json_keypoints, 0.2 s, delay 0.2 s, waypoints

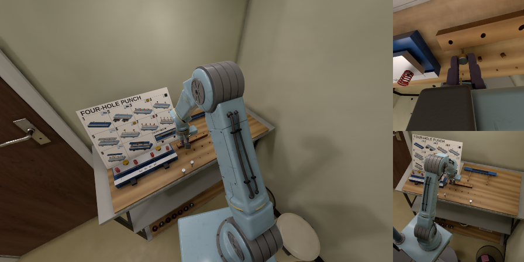R 511 138 59, 0 0 -100, 34 -94 0, 16. Head -12 45. Camera 20 168 642, 69 -14 -71, -20 -98 0
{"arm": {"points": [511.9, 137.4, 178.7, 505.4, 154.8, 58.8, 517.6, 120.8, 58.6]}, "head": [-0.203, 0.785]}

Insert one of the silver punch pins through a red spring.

{"arm": {"points": [512.3, 137.7, 178.7, 508.5, 147.5, 58.8, 515.3, 128.5, 58.7]}, "head": [-0.202, 0.786]}
